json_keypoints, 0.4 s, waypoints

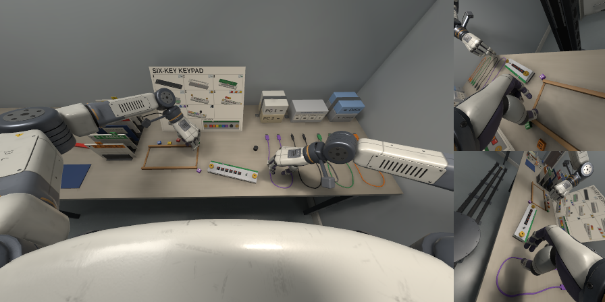R 361 -200 92, 0 0 -100, 29 96 0, 22, tips 15 29 124, 24 65 125, 6 66 125, -10 40 66, -21 39 59. L 495 163 62, -1 0 -100, 62 79 0, 15, tips 15 -26 125, 15 -67 126, 6 -43 74, -10 -40 66, -21 -39 59. Base. Head 0 58. Camera 119 0 628, 53 0 -85, 0 -100 0
{"right": {"points": [360.8, -199.8, 212.3, 354.7, -219.7, 92.3, 367.0, -179.8, 92.3], "thumb": [14.9, 28.8, 124.4], "index": [23.6, 65.4, 125.1], "middle": [6.5, 65.7, 125.2], "ring": [-9.7, 39.8, 66.1], "little": [-21.3, 39.3, 59.1]}, "left": {"points": [496.0, 162.5, 181.8, 506.0, 176.5, 61.8, 484.7, 149.2, 61.8], "thumb": [14.8, -25.6, 124.8], "index": [15.1, -67.1, 125.5], "middle": [6.2, -43.5, 74.4], "ring": [-9.9, -40.1, 65.7], "little": [-21.4, -39.0, 59.1]}, "base": [0.0, 0.0, 0.000], "head": [0.001, 1.013]}

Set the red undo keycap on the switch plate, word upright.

{"right": {"points": [360.8, -199.5, 212.6, 354.7, -219.4, 92.6, 366.9, -179.7, 92.6], "thumb": [14.3, 29.5, 124.5], "index": [23.6, 65.5, 125.1], "middle": [6.5, 65.8, 125.2], "ring": [-9.8, 39.7, 65.5], "little": [-21.2, 39.3, 59.1]}, "left": {"points": [532.5, 207.1, 181.7, 529.3, 222.9, 61.8, 535.8, 191.6, 61.7], "thumb": [14.8, -27.4, 124.6], "index": [15.1, -65.4, 125.3], "middle": [6.2, -44.0, 74.6], "ring": [-9.9, -40.1, 66.5], "little": [-21.2, -39.1, 59.3]}, "base": [0.0, 0.2, 0.000], "head": [0.002, 1.013]}
